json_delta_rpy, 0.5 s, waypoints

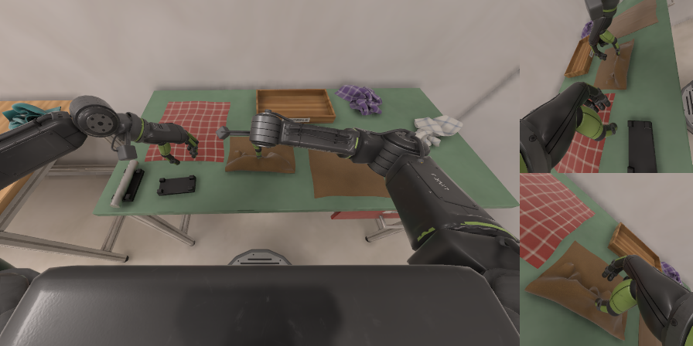R 484 4 921, 3 0 -100, 100 0 3, 45, tips 15 17 124, 23 77 125, 6 77 125, -10 40 66, -22 39 59. L 415 232 961, -1 0 -100, -58 81 1, 36, tips 15 -22 125, 21 -72 125, 4 -72 125, -13 -73 121, -27 -75 109. Base. Head 0 58. Camera 92 2 1389, 53 0 -85, 0 -100 0

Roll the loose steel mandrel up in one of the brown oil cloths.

{"right": {"position": {"x": 0.5, "y": 0.0, "z": 8.8}, "rotation": {"roll": -0.1, "pitch": -5.6, "yaw": 0.0}, "thumb": {"thumb_x": -0.1, "thumb_y": 0.2, "thumb_z": 0.0}, "index": {"index_x": 0.6, "index_y": 0.7, "index_z": 0.2}, "middle": {"middle_x": 0.0, "middle_y": 0.1, "middle_z": 0.0}, "ring": {"ring_x": -0.1, "ring_y": 0.0, "ring_z": -0.7}, "little": {"little_x": 0.4, "little_y": 0.1, "little_z": -0.4}}, "left": {"position": {"x": 0.1, "y": 0.1, "z": -0.1}, "thumb": {"thumb_x": 0.0, "thumb_y": 0.2, "thumb_z": 0.5}, "index": {"index_x": 0.0, "index_y": 0.1, "index_z": 0.0}, "ring": {"ring_x": 0.0, "ring_y": -0.1, "ring_z": 0.0}}, "base": {"forward": -0.2, "left": -0.2, "turn_left": 0.0}, "head": {"pan": 0.1, "tilt": 0.0}}
